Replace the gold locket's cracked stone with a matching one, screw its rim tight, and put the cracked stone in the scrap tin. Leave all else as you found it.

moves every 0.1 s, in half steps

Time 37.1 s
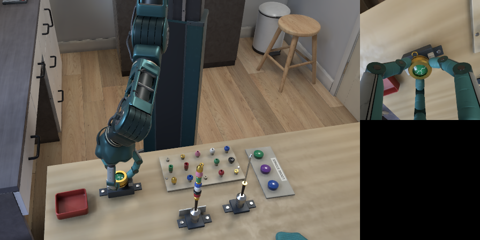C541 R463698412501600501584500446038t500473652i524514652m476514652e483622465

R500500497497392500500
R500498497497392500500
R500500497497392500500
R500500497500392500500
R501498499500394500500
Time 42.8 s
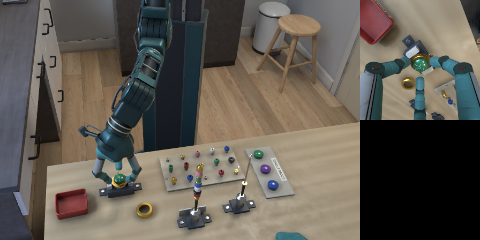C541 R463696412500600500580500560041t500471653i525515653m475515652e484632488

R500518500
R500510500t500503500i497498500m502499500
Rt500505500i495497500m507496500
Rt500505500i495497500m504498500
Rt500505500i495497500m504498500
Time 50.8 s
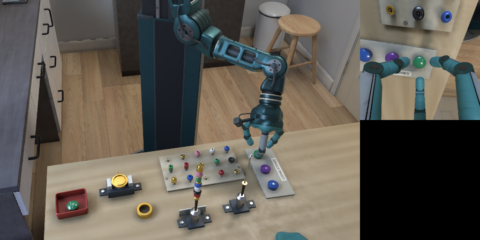C541 R563700446500600500518500598043t500470652i526515652m474515652e510630496

hold
hold
hold
R500508500t500501500i498499500m502499500
R501516499t500504499i494496498m506496498
R503524500t500501500i498499500m502499500
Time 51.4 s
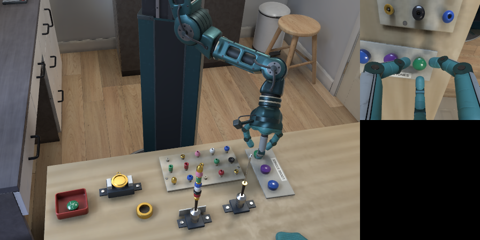C541 R563703446500600500518500598037t500472652i522513652m477513651e511630496

R504530499i501501501m499501501
R501524499t500499501i503502501
R500512500t500501500i498499500m501499500
R500506500t500507500i496497500m505497500
R500502500500498500500t500504500
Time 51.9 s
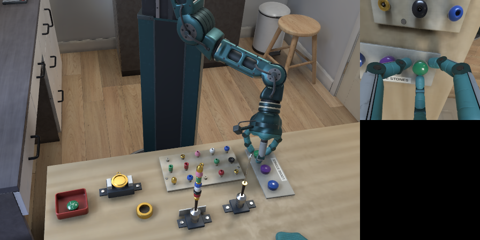C541 R564707446500600500518500598036t500474652i522513652m477513652e512629495

Rt500504500i496498500m504498500
Rt500504500i496498500m504498500
R500502500500502500500
Rt500502499i496498498m504498498
Rt500505498i492495496m509495496
Rt500508496i488493494m513493494
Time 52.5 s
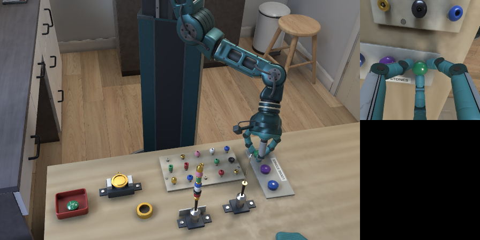C541 R564707446500600500518500598026t500478652i518510652m482510652e512629495

R497500500
R493492498500506500500m511494495
R489482497500514500500
R479468492500516500500
R466454488500516500500
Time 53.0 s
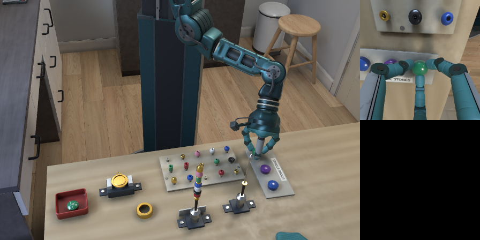C541 R561703445500600500526500597024t500479652i518510652m483510652e510630495

R445446483500516500500
R426446476500516500500
R413462472501516501500
R405482468501516501500
R401494467499516501500
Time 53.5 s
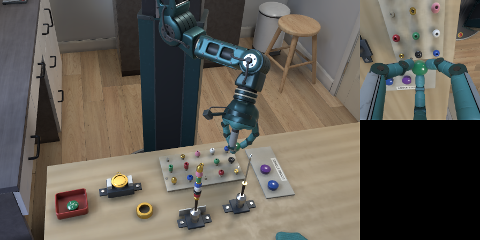C541 R540692438501600501541499591024t500479652i518510652m483510652e498633498

R404500467499516501500
R404502467499516501500
R402502468499516501500
R401502467500516500500
R402500465500518500500
